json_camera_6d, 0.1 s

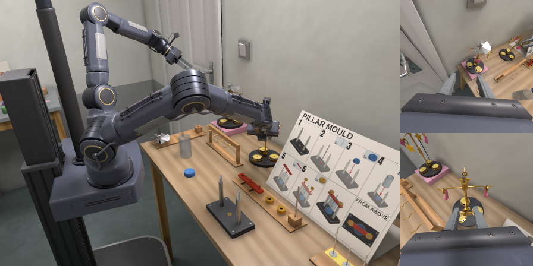R 253 9 1193, 25 29 93, 96 7 -28, 32. L -54 -331 1538, 78 60 19, -14 45 -88, 50. Camera 699, -6 -89 -45
{"right": {"position": [0.253, 0.009, 1.193], "rotation": [0.148, -0.955, 0.256, 0.958, 0.074, -0.278], "gripper": 0.032}, "left": {"position": [-0.054, -0.331, 1.538], "rotation": [0.611, -0.662, -0.434, -0.135, 0.453, -0.881], "gripper": 0.050}}

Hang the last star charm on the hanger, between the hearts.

{"right": {"position": [0.253, 0.009, 1.192], "rotation": [0.148, -0.955, 0.256, 0.958, 0.074, -0.278], "gripper": 0.046}, "left": {"position": [-0.054, -0.331, 1.538], "rotation": [0.610, -0.663, -0.435, -0.135, 0.454, -0.881], "gripper": 0.050}}
